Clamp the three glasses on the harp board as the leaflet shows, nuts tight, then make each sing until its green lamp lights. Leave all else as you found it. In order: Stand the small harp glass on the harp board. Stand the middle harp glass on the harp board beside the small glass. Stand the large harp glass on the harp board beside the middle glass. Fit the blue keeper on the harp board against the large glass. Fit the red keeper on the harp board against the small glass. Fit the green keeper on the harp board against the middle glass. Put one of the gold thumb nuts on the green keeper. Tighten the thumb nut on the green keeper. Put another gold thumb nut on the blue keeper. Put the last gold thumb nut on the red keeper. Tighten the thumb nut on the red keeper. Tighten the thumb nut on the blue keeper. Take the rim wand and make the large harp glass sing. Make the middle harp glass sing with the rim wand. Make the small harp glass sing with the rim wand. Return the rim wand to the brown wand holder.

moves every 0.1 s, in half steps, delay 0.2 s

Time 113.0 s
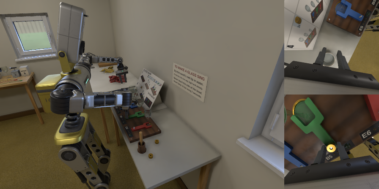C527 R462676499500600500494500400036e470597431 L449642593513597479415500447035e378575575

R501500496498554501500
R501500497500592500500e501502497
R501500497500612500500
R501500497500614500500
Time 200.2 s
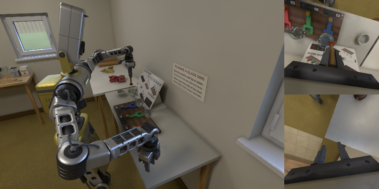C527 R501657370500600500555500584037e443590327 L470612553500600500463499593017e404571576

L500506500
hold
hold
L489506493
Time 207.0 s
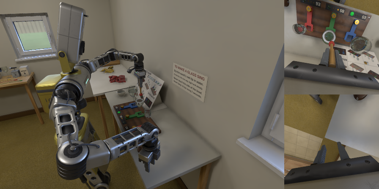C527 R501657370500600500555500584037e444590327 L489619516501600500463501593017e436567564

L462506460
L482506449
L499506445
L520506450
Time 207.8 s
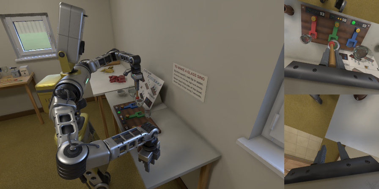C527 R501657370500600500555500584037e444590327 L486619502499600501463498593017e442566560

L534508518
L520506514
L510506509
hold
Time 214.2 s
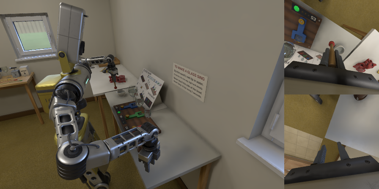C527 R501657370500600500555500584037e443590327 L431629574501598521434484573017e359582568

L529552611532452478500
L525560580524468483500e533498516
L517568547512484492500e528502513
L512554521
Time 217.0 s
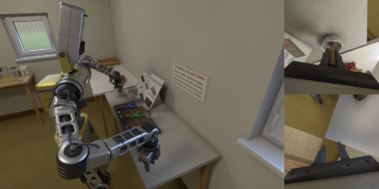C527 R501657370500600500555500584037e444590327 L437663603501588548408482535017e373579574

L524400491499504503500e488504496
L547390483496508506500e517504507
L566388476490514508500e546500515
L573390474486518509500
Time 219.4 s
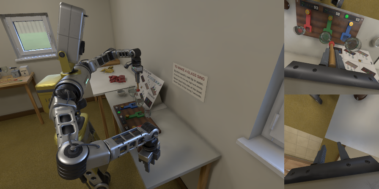C527 R501657370500600500555500584037e444590327 L486612517500600501463499593017e433567566

L500520500
L500514500
L501510502
L501508502
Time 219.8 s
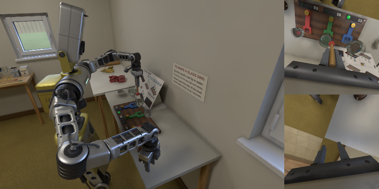C527 R501657370500600500555500584037e444590327 L485618516500600500462500593017e433569566

hold
L500504500
hold
hold
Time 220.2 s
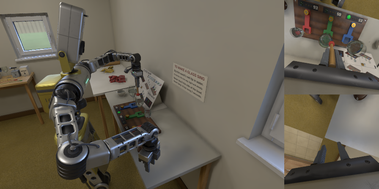C527 R501657370500600500555500584037e444590327 L485619516500600500462500593017e433570566

L489504493
L479504484
L473504467
L477506453
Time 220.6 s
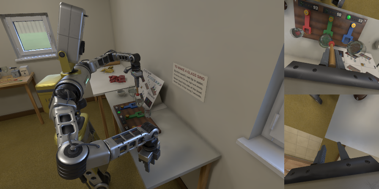C527 R501657370500600500555500584037e444590327 L484619516501600501462500593017e433570566

L494506447
L513504447
L531504455
L544504469
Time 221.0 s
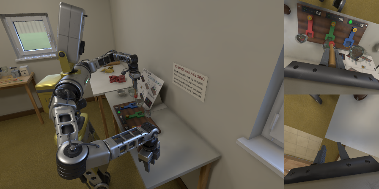C527 R501657370500600500555500584037e444590327 L481619507500600501462499593017e436570564

L552504492
L555504510
L545504531
L533504544
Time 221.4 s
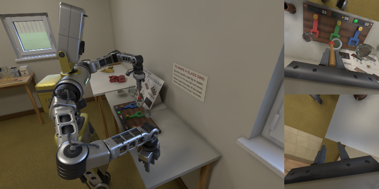C527 R501657370500600500555500584037e444590327 L490619502499600500462500593017e444569558

L513504553e479498518
L494504555e467496527
L473504548
L457504535
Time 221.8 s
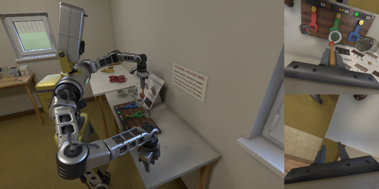C527 R501657370500600500555500584037e443590327 L495619511500600499462501593017e443570559

L448504514
L446504496
L453504476
L465504462
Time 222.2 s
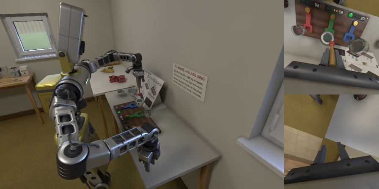C527 R501657370500600500555500584037e444590327 L487619516502600500462501593017e435570565

L482504451
L500504447
L523504451
L539504461
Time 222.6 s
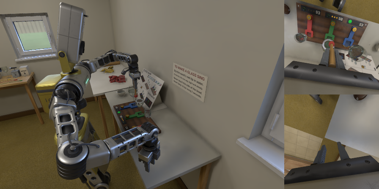C527 R501657370500600500555500584037e444590327 L481619508501600501462499593017e435570565

L548504481
L553504500
L550504522
L541504538
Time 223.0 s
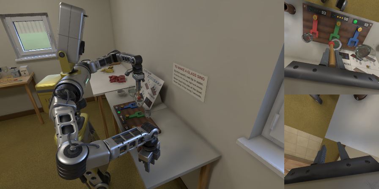C527 R501657370500600500555500584037e443590327 L489619502499600500462499593017e444569558

L522504549
L503504554e474498522
L482504551e465496527
L464504543
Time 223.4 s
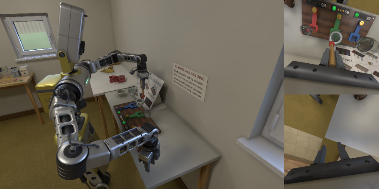C527 R501657370500600500555500584037e443590327 L495619509500600499462501593017e444570559

L452504526
L445504507
L448504487
L457504469
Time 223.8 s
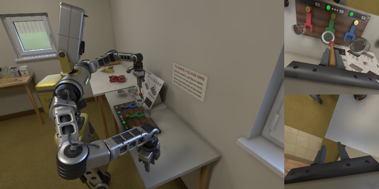C527 R501657370500600500555500584037e444590327 L488619516502600500462501593017e435570565

L475504454
L490504448
L505504454
L511504466
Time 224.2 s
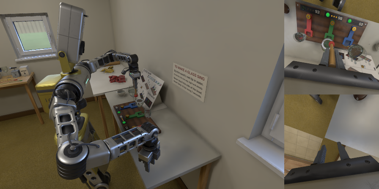C527 R501657370500600500555500584037e444590327 L481619509501600501462499593017e434570565

L510504481
L505504492
hold
hold
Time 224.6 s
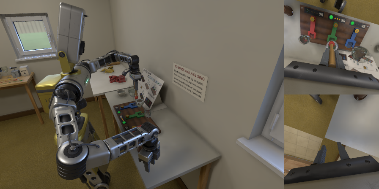C527 R501657370500600500555500584037e444590327 L482619504500600501462499593017e440569562

L501492497
L504480494
L514470480
L527472458
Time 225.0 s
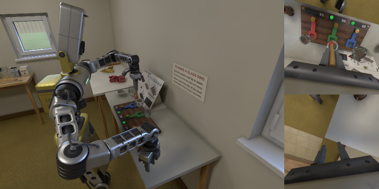C527 R501657370500600500555500584037e443590327 L483618504500600500462500593017e440569561

L551490429e561482440
L565510409
L565520409
L553524423
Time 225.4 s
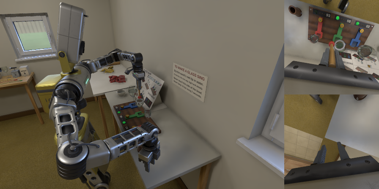C527 R501657370500600500555500584037e443590327 L491614492500600500462500593017e448566554

L534532454
L516540479
L506536494
L501524497
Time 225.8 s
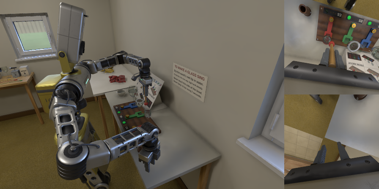C527 R501657370500600500555500584037e444590327 L500620479500600500462500593017e459568539

L500516500
L500512500
L500510500
L497510499
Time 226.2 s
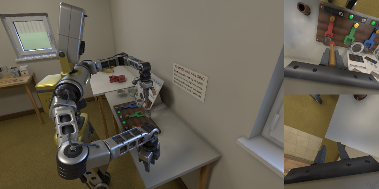C527 R501657370500600500555500584037e444590327 L500625478500600500462500593017e460571538

L489506493
L481506483
L483506466
L491506452
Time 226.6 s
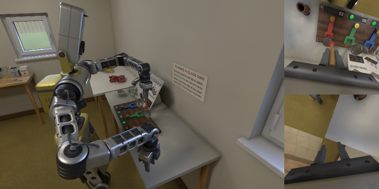C527 R501657370500600500555500584037e444590327 L499626478501600501462500593017e460571538

L513506453
L532506465
L545506488
L546506511
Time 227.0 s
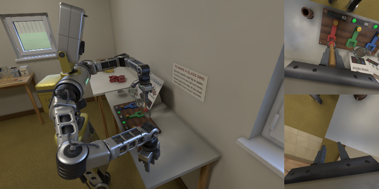C527 R501657370500600500555500584037e444590327 L500626469500600501462499593017e463571532

L536506534
L517506547
L490506548
L467506537
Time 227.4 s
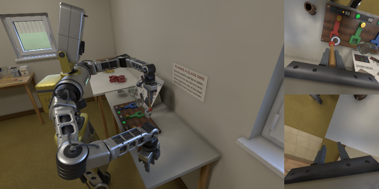C527 R501657370500600500555500584037e443590327 L507626472500600499463501593017e464572529

L455506516
L452506492
L463506469
L482506456
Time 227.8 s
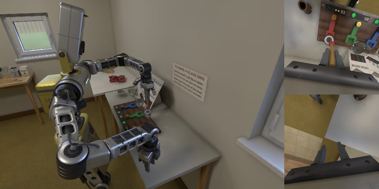C527 R501657370500600500555500584037e444590327 L501626477502600500462501593017e461572538

L509506454
L531506463
L546506486
L548506508
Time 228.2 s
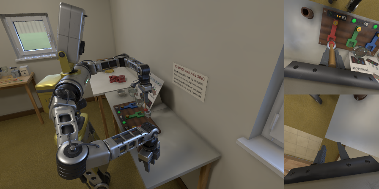C527 R501657370500600500555500584037e444590327 L500626470500600501462499593017e463571533

L535506532e494496513
L517506547
L490506550
L470506541
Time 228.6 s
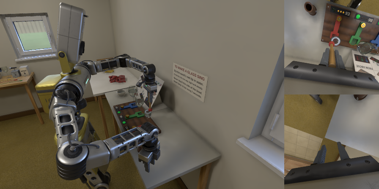C527 R501657370500600500555500584037e443590327 L507626472500600499463501593017e464571529

L456506518
L452506496
L463506479
L478506474
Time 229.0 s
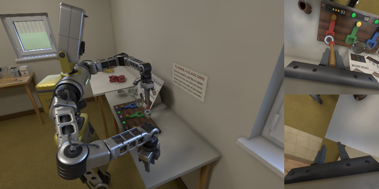C527 R501657370500600500555500584037e443590327 L501626478502600500462501593017e460571538

L489506481
hold
hold
hold
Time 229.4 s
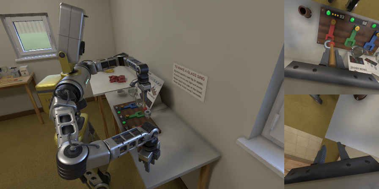C527 R501657370500600500555500584037e443590327 L497626474501600501462499593017e461570536

L496494495
L495482491
L497474474
L494482447
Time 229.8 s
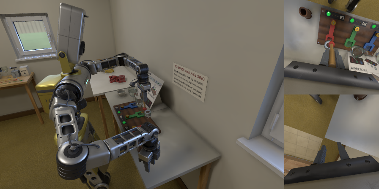C527 R501657370500600500555500584037e443590327 L497625473500600500462500593017e461570536

L489508410
L486532384
L484544372
L483546370
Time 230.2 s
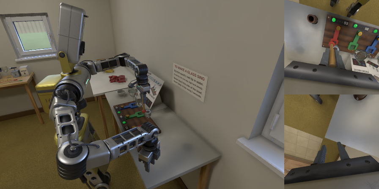C527 R501657370500600500555500584037e443590327 L495624459500600500462500593017e465569528

L484548372
L484552378
L488562407
L494570443
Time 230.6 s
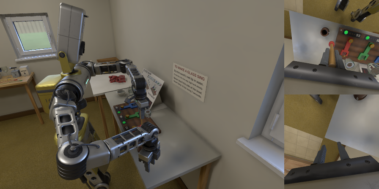C527 R501657370500600500555500584037e443590327 L492634432500600501462499593017e469574503

L499556475
L500536494
L500518500
L501510502
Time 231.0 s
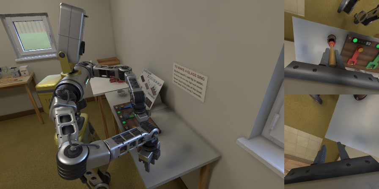C527 R501657370500600500555500584037e443590327 L490646421500600500462500593017e468581489

hold
L500502500
hold
hold
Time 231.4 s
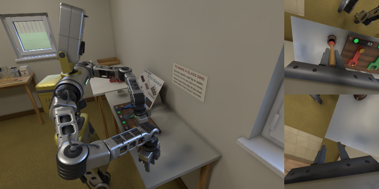C527 R501657370500600500555500584037e443590327 L490648421500600500462500593017e468583489

L498508501
L497518499
L497524499
L498526501
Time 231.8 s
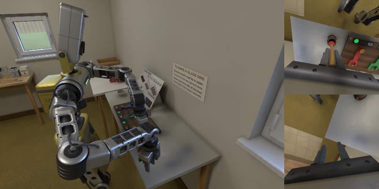C527 R501657370500600500555500584037e443590327 L490650421500600500462500593017e468583489

L498532501
L500540500
L500544500
L500540500
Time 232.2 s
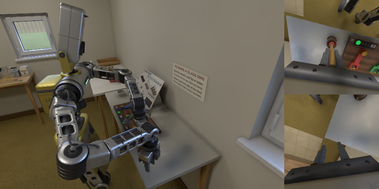C527 R501657370500600500555500584037e443590327 L489656421500600500462500593017e467586488

L500532500
L501520502
L500510500
hold
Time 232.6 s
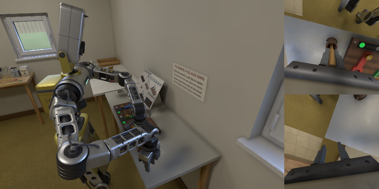C527 R501657370500600500555500584037e443590327 L490664421500600500462500593017e466591487

hold
hold
L500500500500500500515
hold
